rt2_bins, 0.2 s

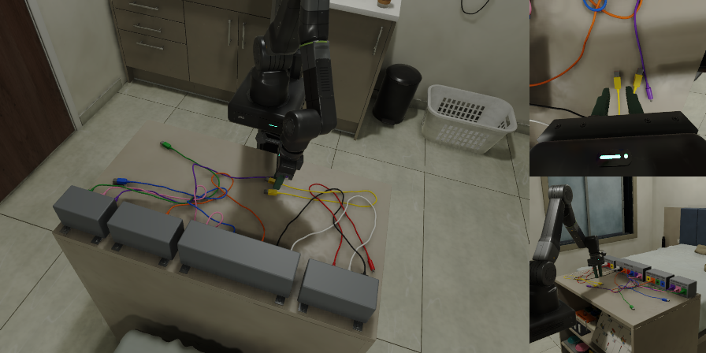R 492 159 912, 4 -17 -99, -97 -23 0, 29. Base. Camera 1232 287 1739, -66 -15 -74, -30 95 7

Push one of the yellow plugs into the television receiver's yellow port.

0 129 126 114 128 127 127 188 128 128 128
